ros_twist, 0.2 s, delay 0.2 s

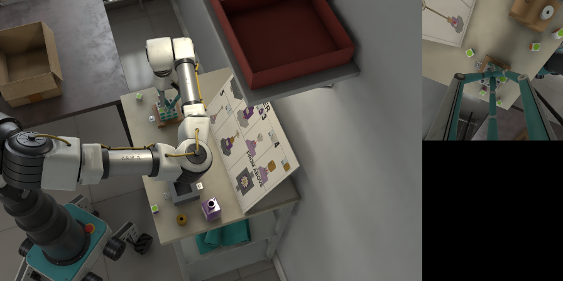R 518 -232 87, 2 0 -100, -70 72 -2, 0, tips 0 -5 200, 5 3 200, -5 3 200. Camera -162 -789 1389, 42 24 -87, 48 -87 -1

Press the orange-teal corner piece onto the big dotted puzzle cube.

twist: {linear: {x: 0.097, y: -0.108, z: -0.032}, angular: {x: 0.09, y: 0.05, z: -1.03}}
gripper: {position: 0.034}
thumb: {thumb_x: 0.000, thumb_y: -0.060, thumb_z: 0.004}
index: {index_x: 0.061, index_y: 0.030, index_z: 0.007}
middle: {middle_x: -0.061, middle_y: 0.035, middle_z: 0.007}
